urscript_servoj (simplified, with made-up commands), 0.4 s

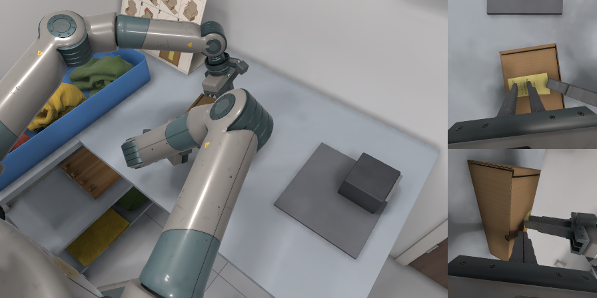R joints 104 -6 -125 110 -134 109 45, 651 -3 94, 87 -37 -31, 35 2 94, 0. L joints 105 11 -112 67 -61 69 -37, 726 3 91, 1 -21 -98, -100 -7 0, 26. Torso joints 564. Base. Camera 157 -362 828, 49 34 -81, 54 -84 -3
right: servoj([1.8205, -0.1067, -2.1733, 1.9227, -2.3381, 1.9004, 0.7775])
right: rq_move(254)
left: servoj([1.8392, 0.1992, -1.9574, 1.1767, -1.0696, 1.2077, -0.6489])
left: rq_move(204)
set_torso([0.564])
set_base([0.000, 0.000, 0.0000])

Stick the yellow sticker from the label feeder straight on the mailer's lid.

right: servoj([1.8207, -0.1059, -2.1722, 1.9212, -2.3380, 1.9004, 0.7768])
right: rq_move(255)
left: servoj([1.8264, 0.1978, -1.9611, 1.1764, -1.0776, 1.1960, -0.6485])
set_base([0.000, 0.000, 0.0002])
